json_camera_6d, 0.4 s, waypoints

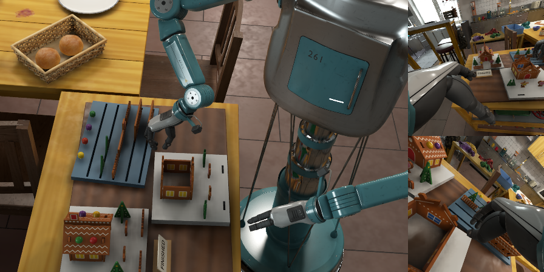R -134 29 2006, -8 72 69, -100 -8 -3, 13, tips 15 33 124, 21 61 126, 4 61 126. L 176 210 1699, -27 23 94, 92 -23 32, 96, tips 15 12 123, 21 -106 124, 4 -106 125. Base. Camera 1624, 8 -67 -74
{"right": {"position": [-0.134, 0.029, 2.006], "rotation": [-0.037, 0.692, -0.721, -0.996, -0.084, -0.029], "gripper": 0.013, "thumb": [0.015, 0.033, 0.124], "index": [0.021, 0.061, 0.126], "middle": [0.004, 0.061, 0.126]}, "left": {"position": [0.176, 0.210, 1.699], "rotation": [-0.291, -0.945, 0.148, 0.919, -0.233, 0.318], "gripper": 0.096, "thumb": [0.015, 0.012, 0.123], "index": [0.021, -0.106, 0.124], "middle": [0.004, -0.106, 0.125]}, "base": [0.000, 0.000, 0.000]}

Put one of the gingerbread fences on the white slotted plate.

{"right": {"position": [-0.259, 0.045, 2.010], "rotation": [-0.071, 0.634, -0.770, -0.994, -0.111, 0.000], "gripper": 0.014, "thumb": [0.015, 0.033, 0.124], "index": [0.021, 0.060, 0.126], "middle": [0.004, 0.061, 0.126]}, "left": {"position": [0.176, 0.210, 1.699], "rotation": [-0.291, -0.945, 0.149, 0.919, -0.233, 0.318], "gripper": 0.096, "thumb": [0.015, 0.012, 0.123], "index": [0.021, -0.106, 0.124], "middle": [0.004, -0.106, 0.125]}, "base": [0.000, 0.000, 0.000]}
